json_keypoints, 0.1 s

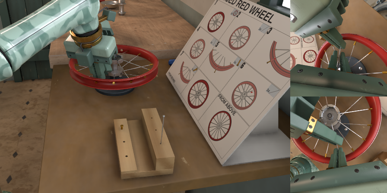R 540 132 76, 3 35 -94, 100 -7 0, 3. L 543 166 81, 52 -51 -68, -70 19 -68, 10. Base. Camera 806 -489 406, -19 84 -50, 97 24 3
{"right": {"points": [536.8, 90.3, 188.1, 528.8, 132.7, 75.5, 551.3, 131.0, 75.6]}, "left": {"points": [479.9, 227.6, 162.9, 532.1, 169.3, 70.7, 553.4, 163.4, 91.4]}, "base": [0.0, 0.0, 0.000]}

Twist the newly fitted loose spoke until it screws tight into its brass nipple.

{"right": {"points": [537.2, 88.7, 187.7, 530.5, 130.5, 74.9, 550.5, 129.1, 75.0]}, "left": {"points": [487.6, 225.5, 167.5, 532.6, 169.7, 70.0, 555.8, 164.2, 88.6]}, "base": [0.0, 0.1, 0.000]}
